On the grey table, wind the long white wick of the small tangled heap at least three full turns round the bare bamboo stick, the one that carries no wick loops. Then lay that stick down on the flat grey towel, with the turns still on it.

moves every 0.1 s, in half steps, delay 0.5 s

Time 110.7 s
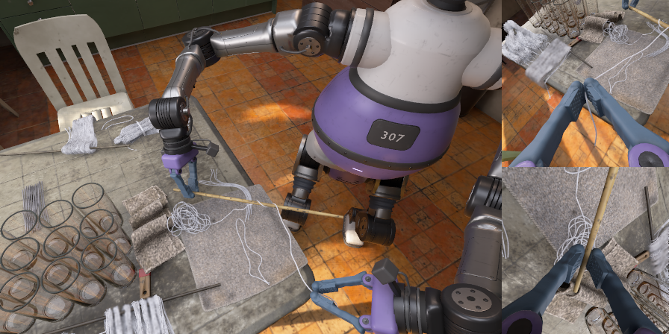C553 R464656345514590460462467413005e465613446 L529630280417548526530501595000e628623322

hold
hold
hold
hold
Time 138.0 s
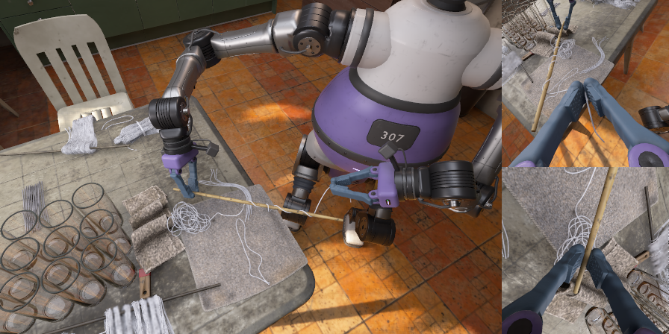C553 R464656345514590460462467413005e465614446 L547631336417548526530501595000e647657348

hold
hold
hold
hold
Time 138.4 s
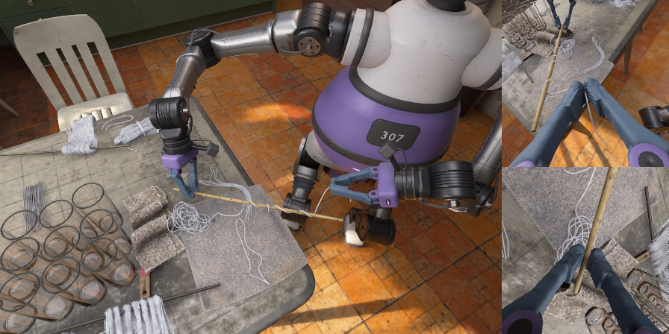C553 R464656345514590460462467413005e465614446 L547631336417548526530501595000e647657348

hold
hold
hold
hold
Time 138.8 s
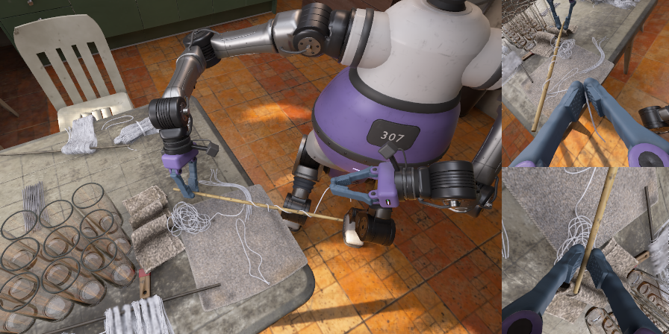C553 R464656345514590460462467413005e465614446 L547631336417548526530501595000e647657348

hold
hold
hold
hold
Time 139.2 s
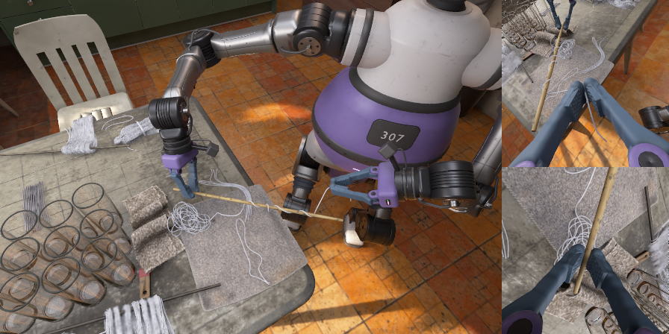C553 R464656345514590460462467413005e465614446 L547631336417548526530501595000e647657348

hold
hold
hold
hold
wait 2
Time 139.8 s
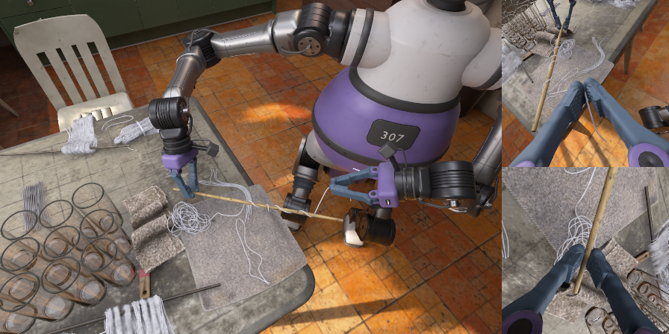C553 R464656345514590460462467413005e465614446 L547631336417548526530501595000e647657348

hold
hold
hold
hold
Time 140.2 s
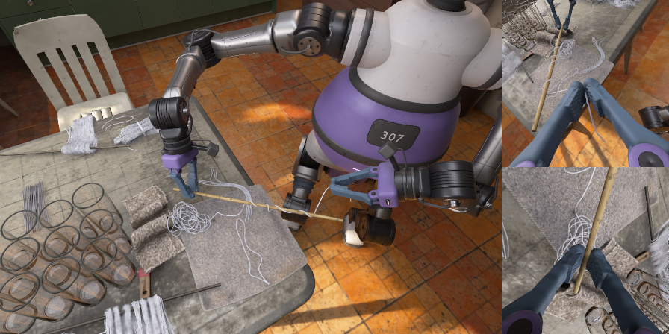C553 R464656345514590460462467413005e465614446 L547631336417548526530501595000e647657348

hold
R501506506504506501500 L497510480498506496500
R502514514509514501500 L493522461496510492500
R503522520514522500500 L489534443495512489500
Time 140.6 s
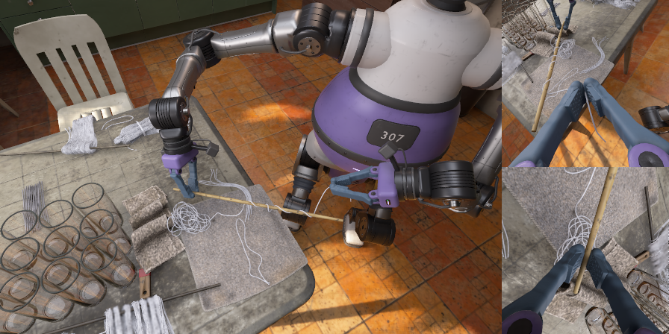C553 R464656345514590460462467413005e465614446 L547631336417548526530501595000e647657348

R503528524517528500500 L486546434495512489500
R503530527517530500500 L479552429495512489500
R503528527517530500500 L471556430495510489500
R502528528519530501500 L466558434493510490500
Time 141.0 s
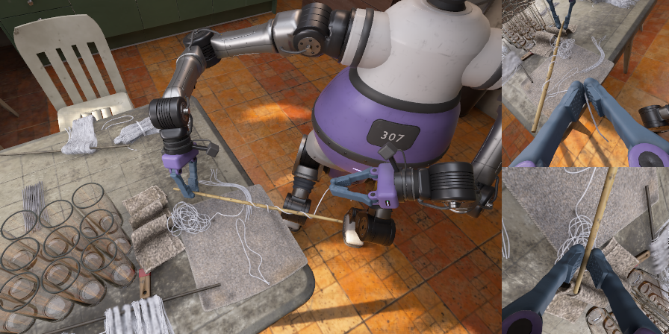C553 R464657346513591461459469414005e465613447 L546632333418550528533501594000e646655344

R503528527519530501500 L461562438493510490500
R503528527519530501500 L456566442494510491500
R504526525517528500500 L452568446495510489500
R504524522516524499500 L456562459494510491500
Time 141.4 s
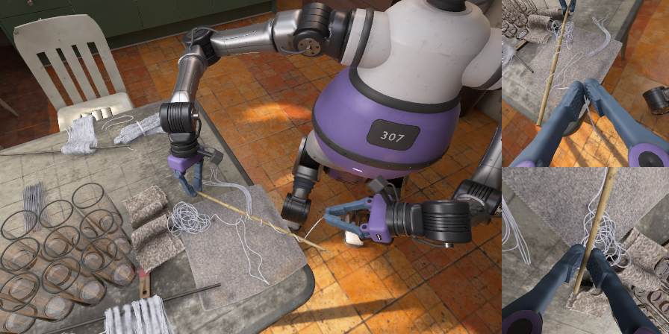C553 R465663351505596471442479421005e465612447 L542643318426558534542501591000e642648336

R502522518513520499500 L462552471493508493500
R501522516511516498500 L467550474495506494500
R503528510510510497500 L478550482496502495500
R502534504510504497500 L490550493
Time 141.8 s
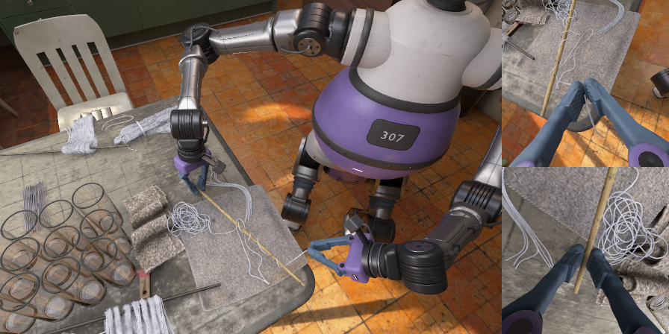C553 R465669356499599483427488433005e464610446 L535655306432564537549501587000e634640332

R502530501507502497500 L497540498
R500520500502502497520 L498526499498500499520
R500510500501500498500 L497512500
L500504500
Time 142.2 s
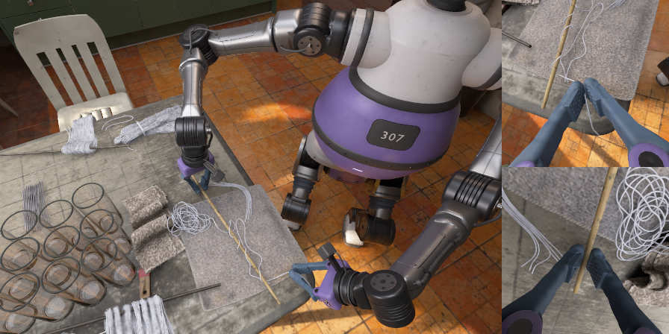C553 R466675361498600494416496446005e464612443 L526669298440569540556500583000e618624329

hold
hold
hold
R500498500
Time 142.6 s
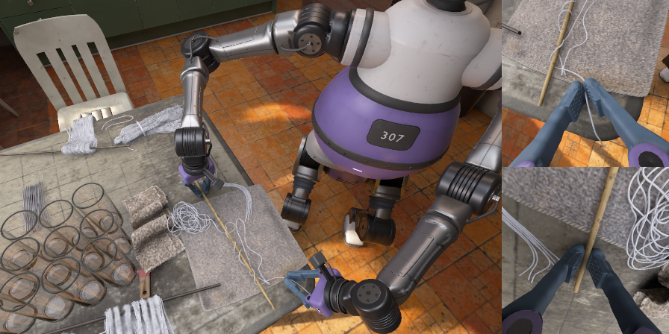C553 R466680361501600499415500447005e464615442 L525676298440570540555500583000e615621330

R500484500 L501484498
R500464500500500500504 L502464497502500501506
R499444502 L512446496
R500428500500500500514 L521430498500500500519
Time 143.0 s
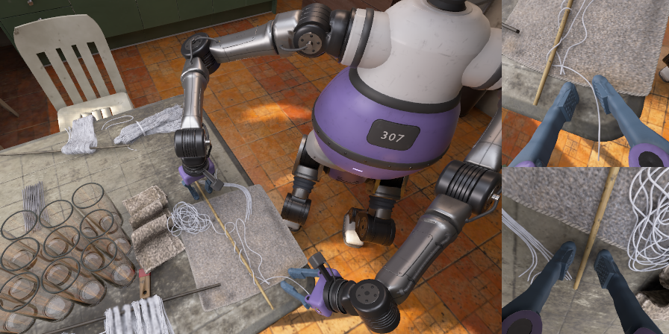C553 R466680361501600499415500447026e464616441 L525676298440570539555500583020e615621330

R500418500e490464500 L532426500
R500416500501500498512 L541428505500500500515
R499420502 L545430505e549520483
R500420500500500500507 L544432504502500501509e541508480
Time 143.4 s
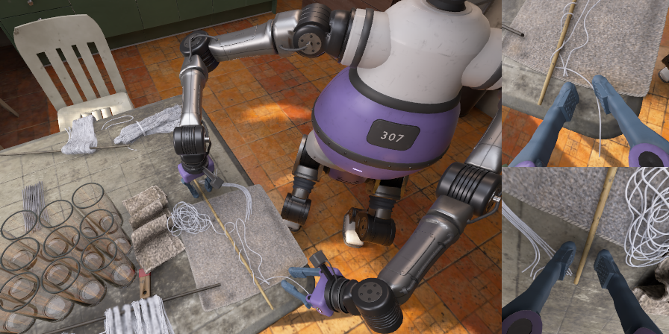C553 R466677361501600499415500447028e464613441 L525673297440570540555500583020e617622329

R500432500 L537440504
R500448500 L528454502
R499470502 L516476502500502500500
L504492501
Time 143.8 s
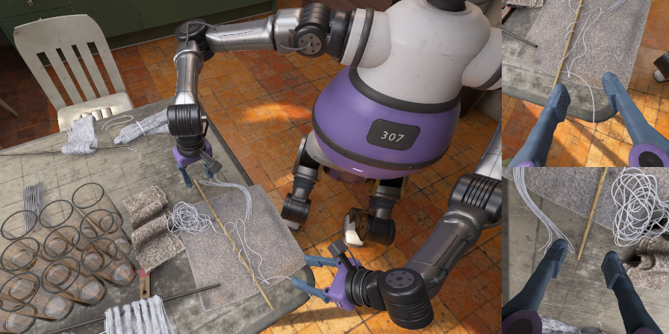C553 R466657361501600499415500447053e461603442 L533655298440570539555501584053e629630326

R500500500
hold
hold
hold
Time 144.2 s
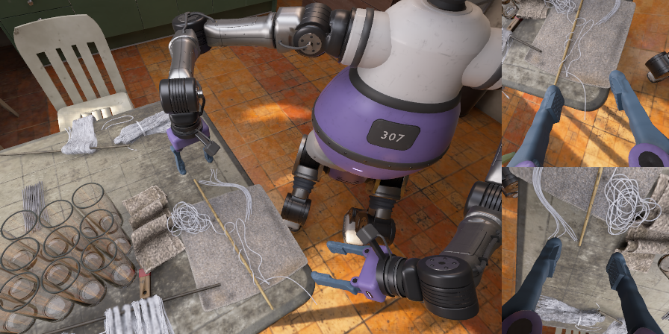C553 R466644361501600499415500447060e460600441 L540644298439569539555501584061e634630324

hold
L499500502
hold
hold
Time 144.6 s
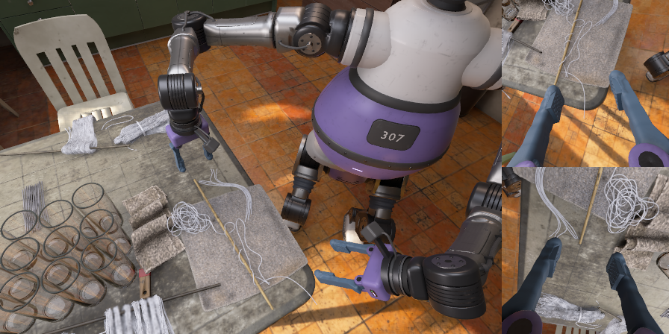C553 R466643361501600499415500447060e460599441 L541643298440570539555501583061e634630323

hold
hold
hold
hold
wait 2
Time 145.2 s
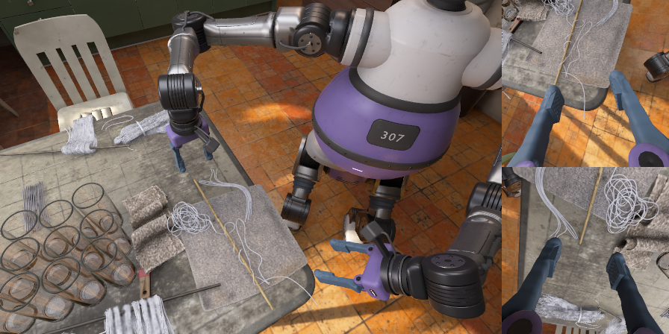C553 R466643361501600499415500447060e460599441 L541643299440570539555501583061e634630323

hold
hold
hold
hold
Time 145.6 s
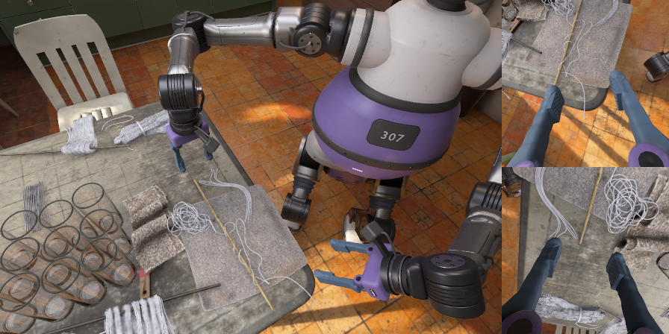C553 R466643361501600499415500447060e460599441 L541643299440570539555501583061e634630323

hold
hold
hold
hold
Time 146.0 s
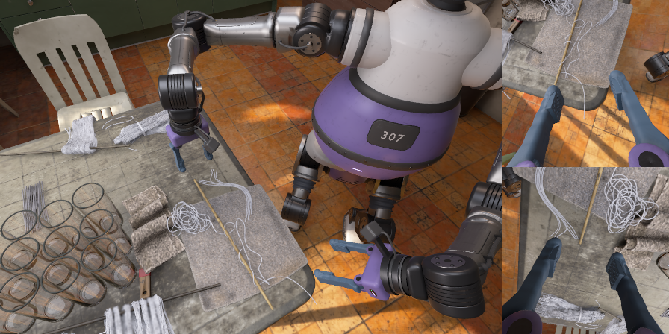C553 R466643361501600499415500447060e460599441 L541643299440570539555501583061e634630323

done
